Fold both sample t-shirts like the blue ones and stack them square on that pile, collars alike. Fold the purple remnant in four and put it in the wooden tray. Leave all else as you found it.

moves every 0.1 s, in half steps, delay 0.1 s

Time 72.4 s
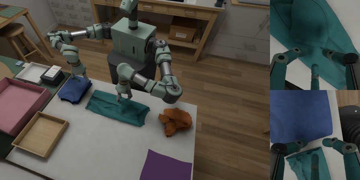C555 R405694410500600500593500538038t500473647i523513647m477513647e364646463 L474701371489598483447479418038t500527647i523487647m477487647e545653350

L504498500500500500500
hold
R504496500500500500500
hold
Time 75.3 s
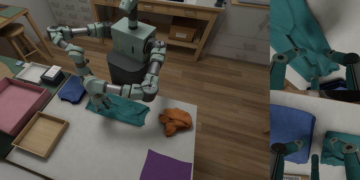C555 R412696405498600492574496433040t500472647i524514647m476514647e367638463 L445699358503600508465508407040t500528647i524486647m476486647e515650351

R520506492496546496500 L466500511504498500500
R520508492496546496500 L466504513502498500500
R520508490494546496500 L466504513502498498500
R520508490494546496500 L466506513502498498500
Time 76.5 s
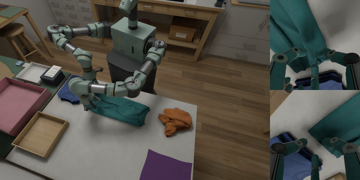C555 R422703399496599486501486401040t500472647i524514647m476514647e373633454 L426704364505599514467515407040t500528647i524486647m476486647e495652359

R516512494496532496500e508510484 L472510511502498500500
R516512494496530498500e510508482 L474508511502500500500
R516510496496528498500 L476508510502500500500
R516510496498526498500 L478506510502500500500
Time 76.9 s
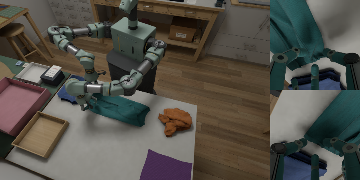C555 R424706398495599484481484403040t500472647i524514647m476514647e374633451 L421706365505599516468516407040t500528647i524486647m476486647e489653363

R512508498498522498500 L482506508502498500500
R508504498498514498500 L488504506
hold
hold
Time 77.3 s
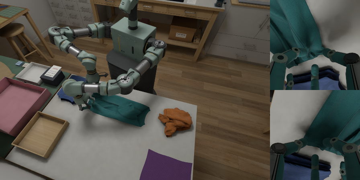C555 R426707397494598484469483406040t500472647i524514647m476514647e376633449 L417707367505598517469518407040t500528647i524486647m476486647e484653366

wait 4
L504496502
hold
hold
hold
R504504502 L504504502
R504512502 L504512504
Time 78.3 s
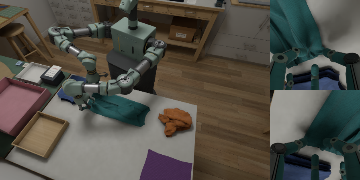C555 R426707397495598483469483406040t500472647i524514647m476514647e376633449 L417707367505598517469518407040t500528647i524486647m476486647e484653366

R504520504 L506520504
R504522504 L506522504
R506524506 L506524504
R506524506 L506526506
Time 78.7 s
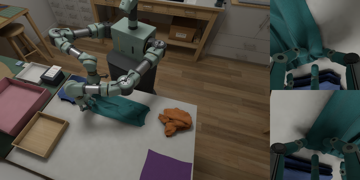C555 R427711398495599484469483406040t500472647i524514647m476514647e376635449 L418711367505598517469518407040t500528647i524486647m476486647e485656365

R504522504 L506522504
R504518504 L504518504
R504512502
L502504504
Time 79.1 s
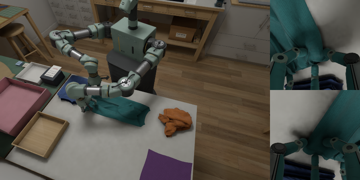C555 R427715398495598483469483406040t500472647i524514647m476514647e376638448 L418715367505598517469518407040t500528647i524486647m476486647e486659365

hold
Ri500499500m501499500 Li499500500m501501500
Rt500504499i493496498m507496498 Lt500494498i492505497m509505497
Rt500511496i486492494m514491494 L504500500t500488495i484509493m516509493
Rt500517493i479488489m521488489 Lt500484494i480511490m520511490
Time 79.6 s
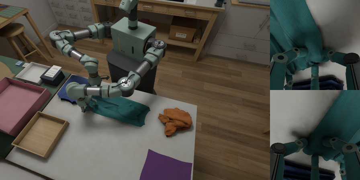C555 R427715398495599484469483406037t500474646i523513646m477513646e376639448 L418715368505598517469517407036t500526646i523487646m478487646e486659365

Rt500509497i489494495m511494495 Lt500490497i488507495m512507495
Rt500501501i499500501m501500501 L502496502t500498500i498501500m502501500
Rt500497503i503502504m497502504 Lt500502502i501499502m499499502
R500498502t500497502i504503503m496502503 L502498502t500503503i502498503m497498503
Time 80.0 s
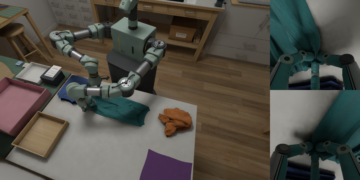C555 R427716398495598484469483406009t500485643i510505641m490506641e376639447 L418716368505598517469518407007t500514642i510495641m491495641e486659365

Rt500503500i498499500m502499500 Lt500499501i498500500m501500500
R502500502i496498499m504498499 Li497501500m502501500
Rt500502500i497499500m502499500 Lt500499500i499500500m501500500
Rt500506498i493496497m507496497 Lt500496499i495502498m505502498
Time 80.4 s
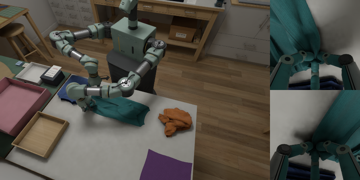C555 R427716398495598483469483406007t500487644i509505642m491506643e376639448 L418716368505598517469518407008t500514644i510495643m491495643e486659365

Rt500507498i492495496m508495496 L502498502t500494498i493504497m507504497
Rt500513494i485491490m515491490 Lt500488494i486508491m514508491
R502500500t500514492i483491488m517490488 L502500502t500485492i481511487m519510487
Rt500521487i475487480m525486480 Lt500480487i474514479m525514479
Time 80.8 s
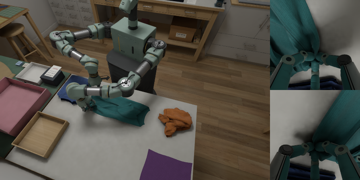C555 R427716398495598483469483406003t500489643i508504642m492505643e376639448 L418716368505598517469518407003t500511643i509496643m492496642e486659365

Rt500521486i474486479m526485478 Lt500479486i473514478m526515478
Rt500521486 Lt500479486i473514477m527515477
Rt500522486i474486478m527484477
L502500502t500478486
R502500502 Li473515477
Rt500522485i473485477
hold
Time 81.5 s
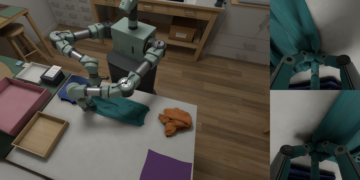C555 R427716398495598483469483406002t500491643i507504642m492505642e376639447 L418716368505598517469518407002t500510643i508496643m493496642e486660365

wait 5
R504488502 L504490500
R506480502 L506482498
R510468502 L510470496
R512464502 L512464496i472515476
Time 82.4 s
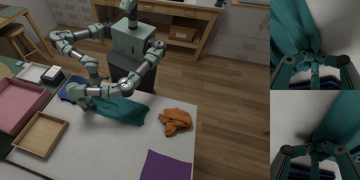C555 R427715398495598483469483406002t500491643i507503642m492505642e376638447 L419715367505598517469518407002t500510643i508496643m493496642e486659365

R516458500 L514460494
R518458498 L514458492e506480496
R520456496 L516456492e508484494
R520456496e510480494 L518456490e510480494
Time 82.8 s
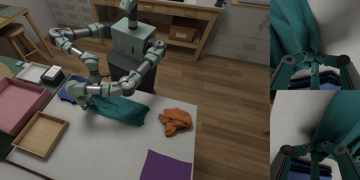C555 R430709398495598483469483406002t500491643i507503642m492505642e378633447 L420709366505598517469517406002t500510643i508496643m493496642e487655363

R522456494e516474490 L522456490
R524460494e520474488 L524458490
R524462492e522472488 L524462492
R524466492e520478488 L522464492
